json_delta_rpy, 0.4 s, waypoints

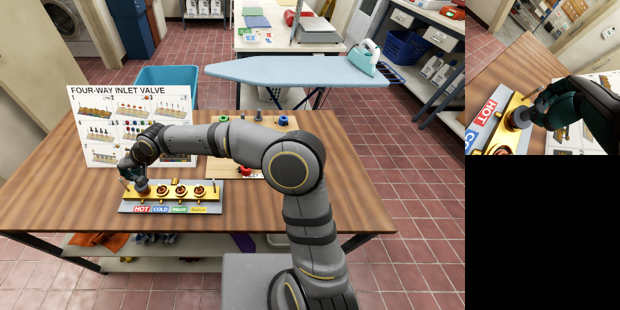R 357 456 975, 2 5 -100, 23 97 6, 11, tips 13 29 104, 20 53 105, 6 52 105. Base. Camera 17 160 1480, 65 0 -76, 1 -100 0

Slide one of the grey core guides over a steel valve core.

{"arm": {"position": {"x": -0.3, "y": 0.1, "z": -18.6}, "grip": 0.00, "thumb": {"thumb_x": 1.0, "thumb_y": 12.8, "thumb_z": -4.2}, "index": {"index_x": -0.9, "index_y": -5.3, "index_z": -1.4}, "middle": {"middle_x": -0.3, "middle_y": -6.8, "middle_z": -2.8}}, "base": {"forward": 0.0, "left": 0.2, "turn_left": 0.0}}
